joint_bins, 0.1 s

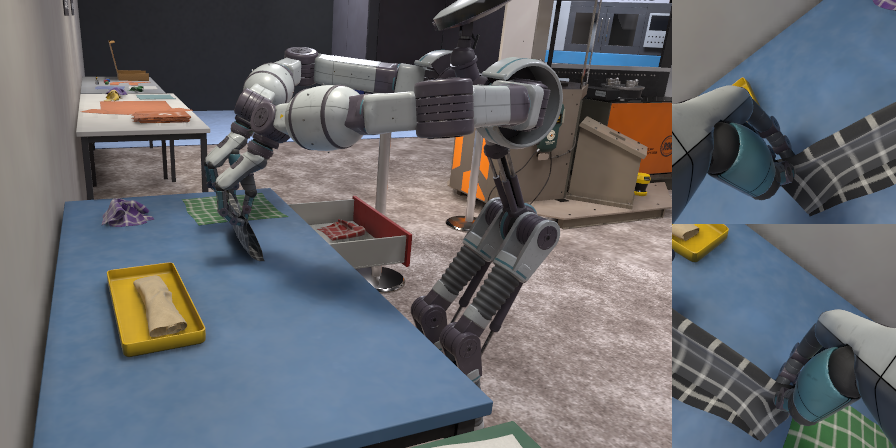R joints 123 40 -106 100 68 -66 66, 784 -124 968, -17 -1 -99, 99 1 -17, 0, tips 21 51 151, 28 69 154, 5 64 152. L joints 122 37 -104 97 68 -68 67, 795 96 965, -18 1 -98, -98 -1 18, 0, tips 24 -54 151, 31 -72 155, 6 -67 153. Torso joints 453. Base. Camera 1093 1460 1433, -36 -88 -33, -93 36 4

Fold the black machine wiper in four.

128 127 128 125 130 127 126 0 128 128 128 128 128 128 128 128 128 128 127 127 126 131 129 126 0 128 128 128 128 128 128 128 128 128 128 128 128 128
